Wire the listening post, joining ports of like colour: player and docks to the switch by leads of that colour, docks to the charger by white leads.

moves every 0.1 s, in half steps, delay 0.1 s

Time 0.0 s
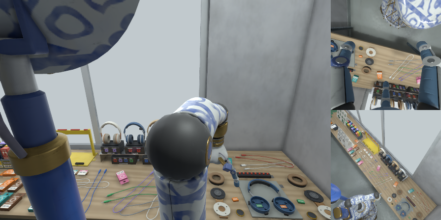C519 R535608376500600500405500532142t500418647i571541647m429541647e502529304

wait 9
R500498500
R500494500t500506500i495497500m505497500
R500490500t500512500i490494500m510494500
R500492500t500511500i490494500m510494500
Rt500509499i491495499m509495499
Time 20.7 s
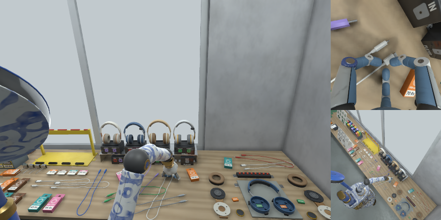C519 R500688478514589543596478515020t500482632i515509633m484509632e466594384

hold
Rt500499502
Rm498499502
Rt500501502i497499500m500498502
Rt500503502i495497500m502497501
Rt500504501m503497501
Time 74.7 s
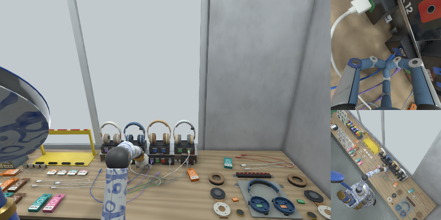C519 R453682499506579561590469530002t500491633i506503630m492506633e448594391

R501498506
hold
Ri498499500m506495496
Rt500505497i498499499m506495495
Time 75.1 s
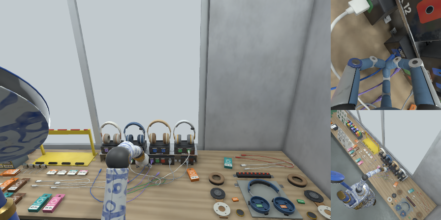C519 R453681500506579561590469530002t500490633i506503630m492506633e448594391

Ri497498499m507494495
Rt500507496i495497497m509493493
R500500504t500512491i489494491m515490486
R501500506t500517487i484491485m521487479
R501500510i484491485
R501500514t500517487m522486478
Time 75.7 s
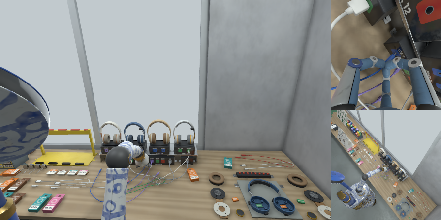C519 R453681501506579561590469531000t500491633i505503629m492506633e448595392

R501500514
R501500516
R502502518
R502502520
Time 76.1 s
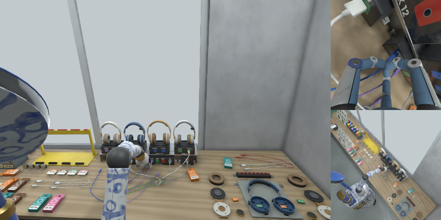C519 R453681502506579561590469531000t500491633i505503629m492506633e448595393

R501500514
R501500514502500500500
R501500510
R500500504
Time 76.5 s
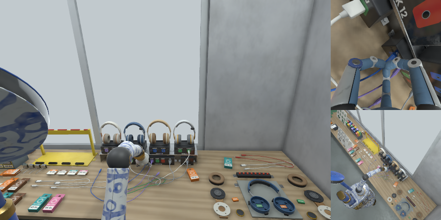C519 R453681503506579561590469531000t500491633i505503629m492506633e448596393

R502500498
R501500494
hold
Rt500516488i485491487m520486480
